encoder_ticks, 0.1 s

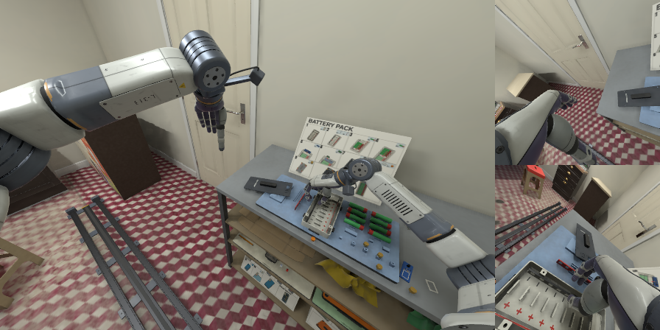R joints 19 61 -10 99 80 -72 -28, 524 -391 55, 0 0 -100, 77 64 0, 26, tips 15 26 124, 23 67 126, 6 67 126, -10 40 66, -22 39 60. L joints 111 11 -83 82 -106 91 -110, 589 -40 341, 0 0 -100, -100 0 0, 96, tips 15 12 123, 21 -106 124, 4 -106 125, -13 -107 122, -28 -104 102. Torso joints 681. Base. Camera 135 -20 559, 79 -18 -58, -23 -97 0
2266,2736,1939,3170,2960,1234,1734,26,15,26,124,23,67,126,6,67,126,-10,40,66,-22,39,60,3317,2171,1099,2978,847,3087,795,96,15,12,123,21,-106,124,4,-106,125,-13,-107,122,-28,-104,102,681,0,0,2048

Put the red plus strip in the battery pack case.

2297,2726,1923,3157,2953,1220,1735,17,15,30,124,23,62,126,6,62,126,-10,40,66,-21,39,60,3316,2171,1099,2978,847,3087,795,96,15,12,123,21,-106,124,4,-106,125,-13,-107,122,-28,-104,102,681,0,0,2048
